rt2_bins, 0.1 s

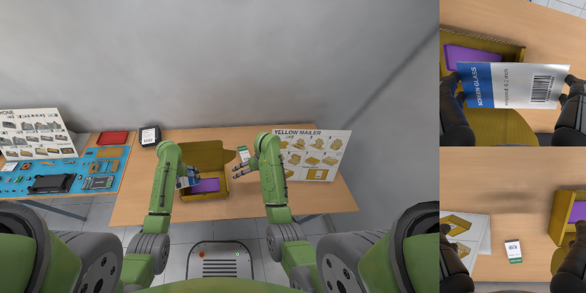R 457 -171 136, 3 0 -100, -9 100 0, 126, tips 19 -101 127, 18 102 129, -18 102 129, -18 -102 129. L 428 188 116, 0 1 -100, -26 97 1, 126, tips 19 89 136, 18 -90 136, -18 -89 136, -18 90 136. Base. Head 0 55. Camera 105 0 866, 57 0 -82, 0 -100 0

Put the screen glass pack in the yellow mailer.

0 128 128 128 128 128 128 0 128 128 128 128 128 128 128 128 128 128 128 128 130 110 128 128 128 120 0 128 128 128 128 128 128 128 128 128 128 128 128 128 128 128 128 128
